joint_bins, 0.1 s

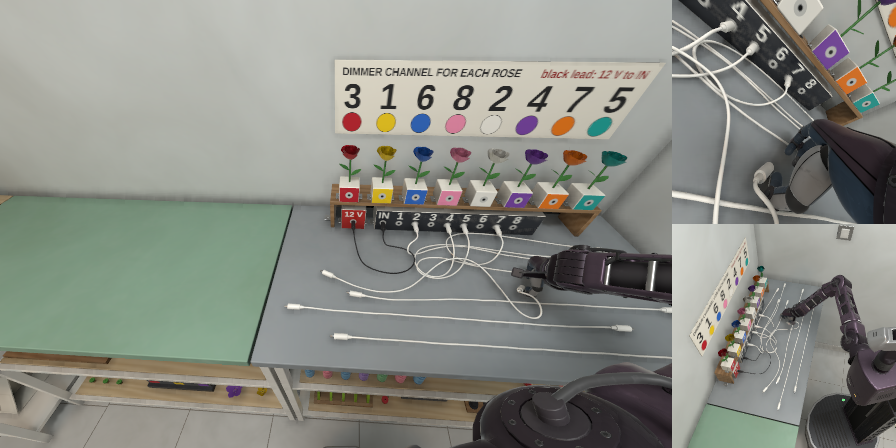R joints 42 107 -88 103 33 -33 90, 269 -596 12, -7 -9 -99, 67 -74 2, 16, tips 17 20 91, 14 62 93, 6 36 62, -8 34 55, -18 32 50. Torso joints 636. Base. Camera 126 -37 542, 67 -29 -68, -39 -92 0

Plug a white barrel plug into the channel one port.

126 126 131 132 122 117 122 31 128 128 128 128 128 128 128 128 128 128 128 128 128 128 128 128 128 128 128
